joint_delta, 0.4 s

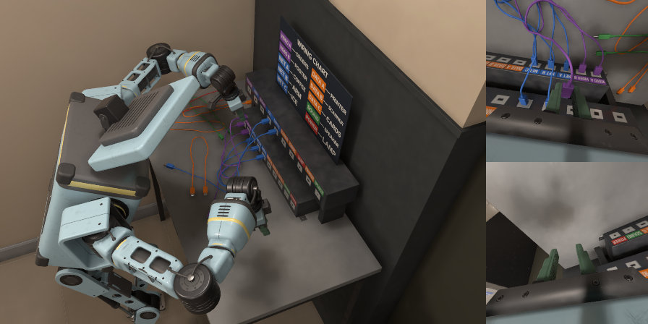R joints 128 47 -92 114 83 -85 68, 515 -203 193, 35 1 -94, 1 100 1, 34. L joints 118 64 -84 113 79 -87 59, 518 332 172, 34 4 -94, -16 99 -1, 20. Torso joints 431. Base. Camera 320 -1017 1388, 10 67 -74, 99 -14 1

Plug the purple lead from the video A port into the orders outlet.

R502500501501501499500500 L496479481382482525463480 B500500500
